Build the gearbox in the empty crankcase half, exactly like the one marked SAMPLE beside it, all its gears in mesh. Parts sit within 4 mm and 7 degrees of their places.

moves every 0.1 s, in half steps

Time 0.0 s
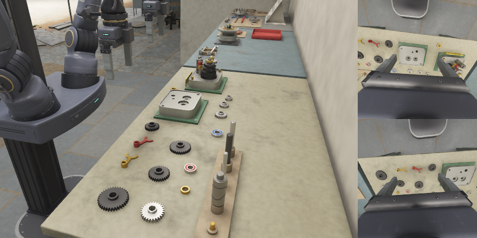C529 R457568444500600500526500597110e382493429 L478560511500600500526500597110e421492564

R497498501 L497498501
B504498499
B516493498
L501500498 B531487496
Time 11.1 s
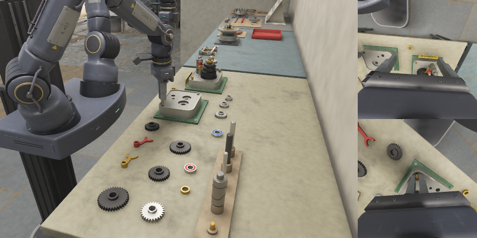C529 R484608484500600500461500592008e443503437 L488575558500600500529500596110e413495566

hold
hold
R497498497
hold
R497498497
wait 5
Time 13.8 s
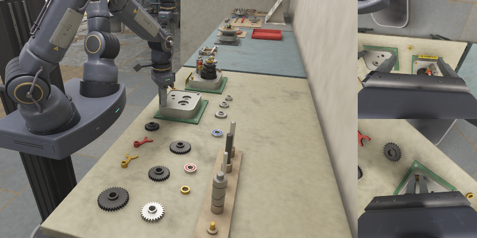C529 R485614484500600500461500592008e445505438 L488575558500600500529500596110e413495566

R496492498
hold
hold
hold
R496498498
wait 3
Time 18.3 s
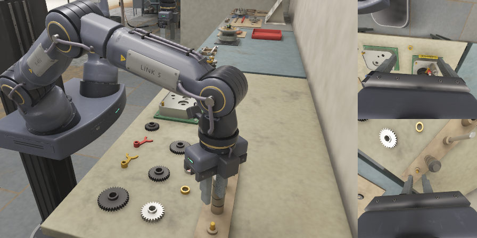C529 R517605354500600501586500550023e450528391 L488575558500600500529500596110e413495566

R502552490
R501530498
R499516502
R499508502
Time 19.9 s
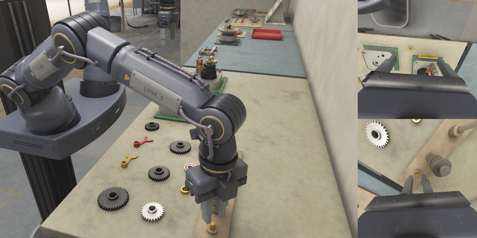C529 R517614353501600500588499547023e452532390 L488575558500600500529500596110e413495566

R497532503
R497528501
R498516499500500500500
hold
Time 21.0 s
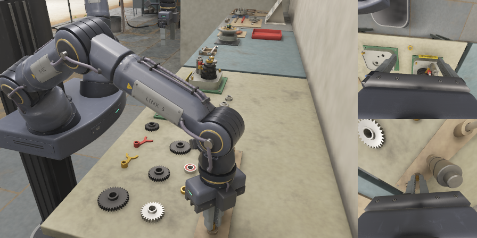C529 R517620353500600500588500547009e453534390 L488575558500600500529500596110e413495566

hold
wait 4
R500482500
R499462502
R500430511500496500500
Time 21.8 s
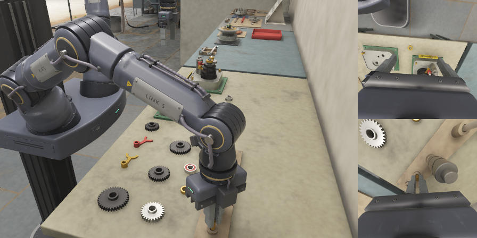C529 R517617353500600500588500547008e453533390 L488575558500600500529500596110e413495566

R498408519500492500500
R499392532500488500500
R499392546500486500500
R498418572500486500500
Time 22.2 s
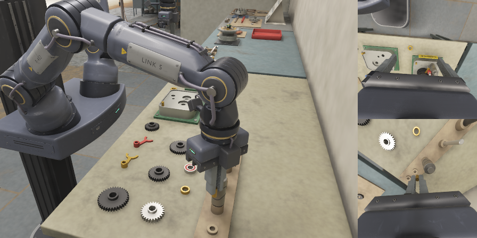C529 R517600357500600500585499553008e449523394 L488575558500600500529500596110e413495566

R500446597500486500500
R499480614500486500500
R498500620502484501500
R498510620502484501500
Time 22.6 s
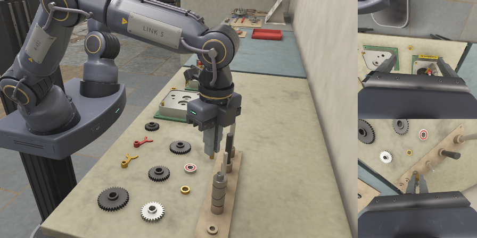C529 R518590377501600500579500561008e445513403 L488575558500600500529500596110e413495566

R498512620500486500500
R498510620500486500500
R498510620500486500500e500486535
R499510618500486500500
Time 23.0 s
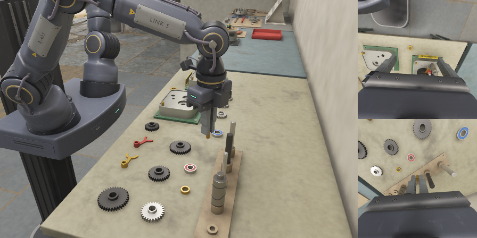C529 R518593405500600500571500570008e444508412 L488575558500600500529500596110e413495566

R498512620500484500500
R498510622500484500500
R498510620500486500500
R498510620502486501500
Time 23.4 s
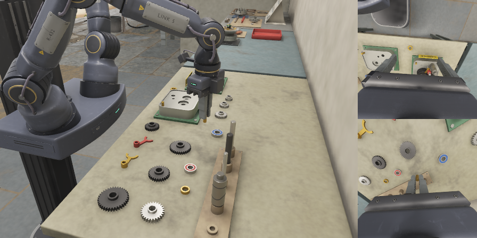C529 R518595427500600499564500576008e446507421 L488575558500600500529500596110e413495566

R500512621502486501500
R500510621501486498500
R500510616501486498500
R497510617500484500500
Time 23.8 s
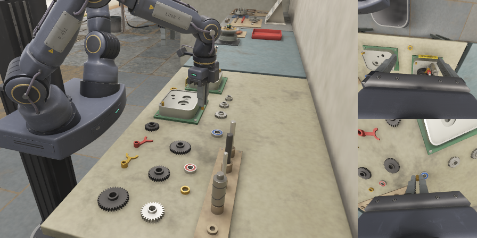C529 R518598455500600500555500583008e449509432 L488575558500600500529500596110e413495566

R497512617502484501500
R499510618501486498500
R499510618501486498500
R497510617500486500500
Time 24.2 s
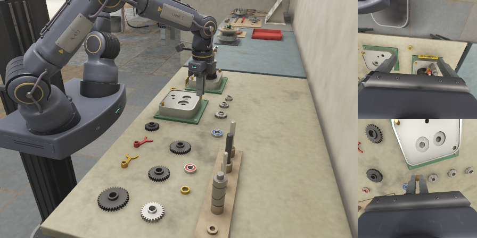C529 R518601480500600500546500589008e454513445 L488575558500600500529500596110e413495566

R497512617502486501500
R498512616502486501500
R499514609501490498500
R499516581501494498500
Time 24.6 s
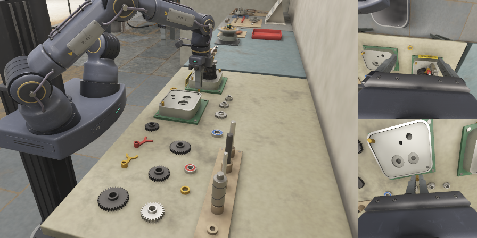C529 R518604503500600500538500592008e457522460 L488575558500600500529500596110e413495566

R498518554
R499516522
R498512505
R499508497
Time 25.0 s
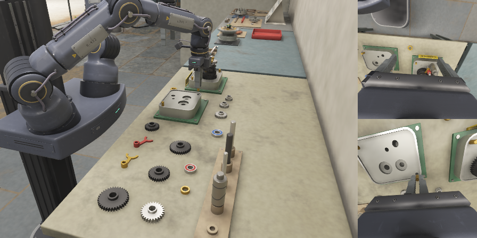C529 R518607510500600500537500593008e458526465 L488575558500600500529500596110e413495566

hold
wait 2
R496498498
hold
hold
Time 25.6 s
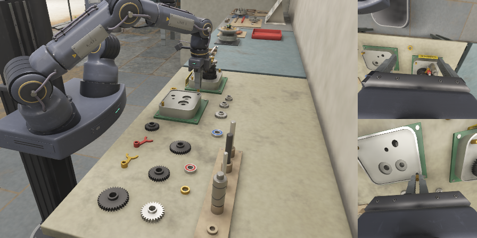C529 R518608510500600500537500593008e458526465 L488575558500600500529500596110e413495566

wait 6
R497498497
hold
hold
hold
R498508499
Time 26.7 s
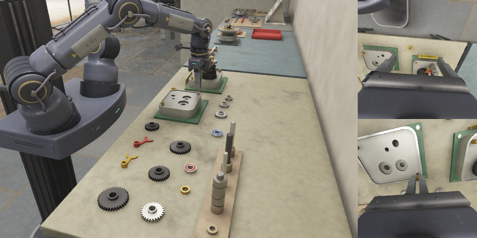C529 R518608510500600500537500593008e458526464 L488575558500600500529500596110e413495566

R498516499
R496520498
R496514498
R498508499
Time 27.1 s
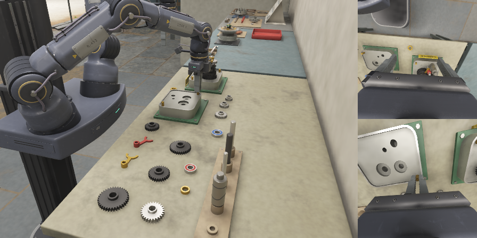C529 R518611510500600500537500593008e459527465 L488575558500600500529500596110e413495566

hold
hold
R498510499
R498518499
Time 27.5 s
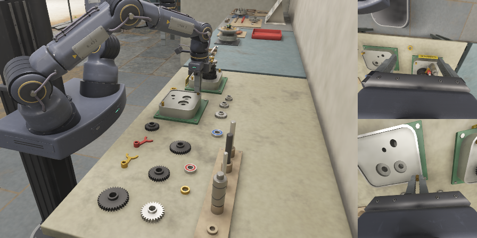C529 R518611510500600500537500593008e459528465 L488575558500600500529500596110e413495566

R496522498
R496524498
R496522498
R496520498
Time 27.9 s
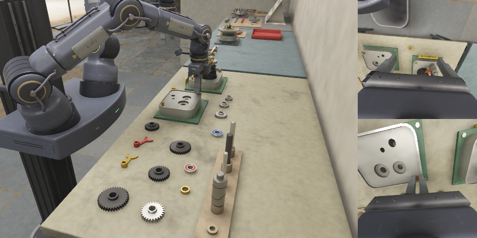C529 R518613510501600500537499593009e459528465 L488575558500600500529500596110e413495566

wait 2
R496506498
R496496498
R496494498
hold
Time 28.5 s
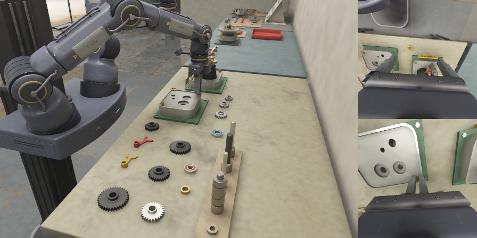C529 R518613510500600500537500593008e459528465 L488575558500600500529500596110e413495566

hold
hold
R496498498
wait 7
R498498499500500500512
hold
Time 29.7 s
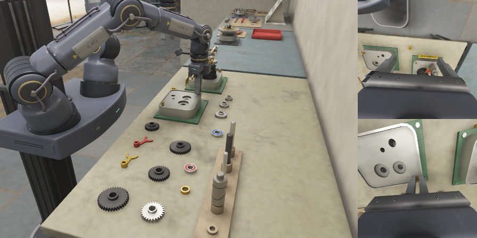C529 R518613510500600500537500593009e459528465 L488575558500600500529500596110e413495566

hold
hold
hold
hold
R499482493500500500533
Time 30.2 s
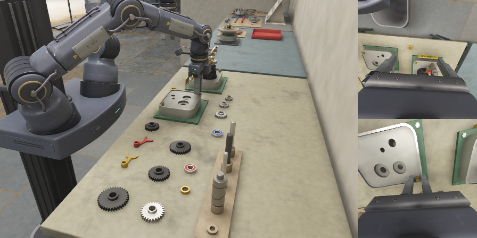C529 R518613510500600500537500593027e459528465 L488575558500600500529500596110e413495566

R499470482
R509470451500496500500
R515482419500492500500
R521494395500490500500
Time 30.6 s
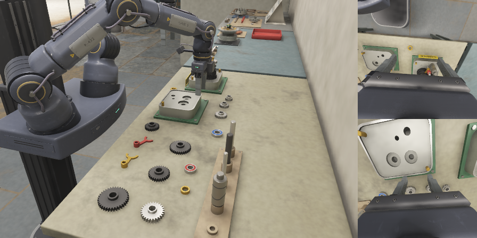C529 R521608499500600500534500594053e459524459 L488575558500600500529500596110e413495566

R522502389500490500500
R523508385498490499500
R524508384498490499500
R523508385500490500500
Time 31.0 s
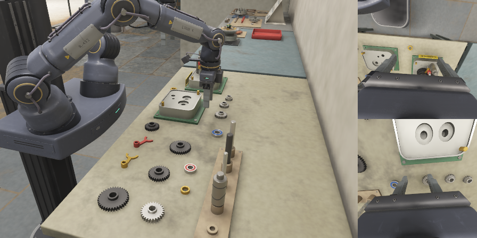C529 R526610475500600500527500596053e460521446 L488575558500600500529500596110e413495566

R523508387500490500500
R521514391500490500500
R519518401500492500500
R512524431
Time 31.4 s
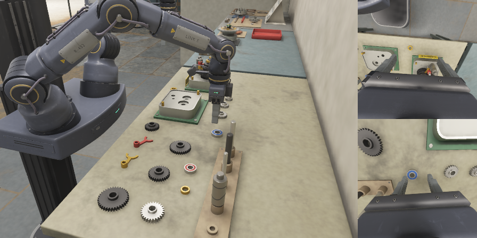C529 R531613454500600500521500598053e462523433 L488575558500600500529500596110e413495566

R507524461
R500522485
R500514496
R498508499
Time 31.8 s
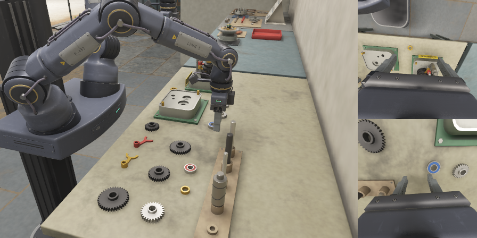C529 R531617451500600500521500598053e463525431 L488575558500600500529500596110e413495566

hold
hold
hold
R496500514
R494502532
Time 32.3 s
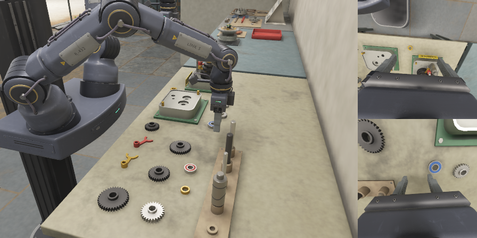C529 R531618452500600500521500598053e464525432 L488575558500600500529500596110e413495566

R490506557
R488512569
R490522555
R496524529
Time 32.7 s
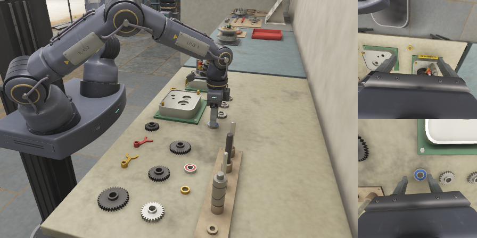C529 R530621464500600500521500598053e465527438 L488575559500600500529500596110e413495566

R497522507
R497512501
R496506498
hold
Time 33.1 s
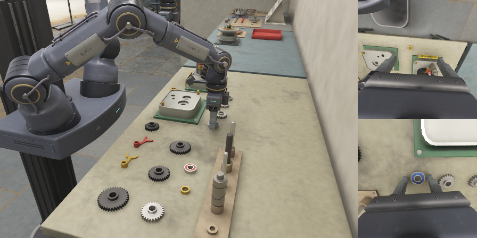C529 R530624465500600500521500598053e465528439 L488575558500600500529500596110e413495566

hold
R498498499
R498498499500500500460
R498498499500500500460
R498498499500500500460
hold
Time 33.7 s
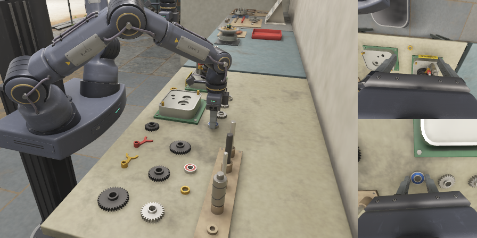C529 R530624465500600500521500598039e466528439 L488575558500600500529500596110e413495566

R498498499500500500460
hold
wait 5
R496482500
R489466506
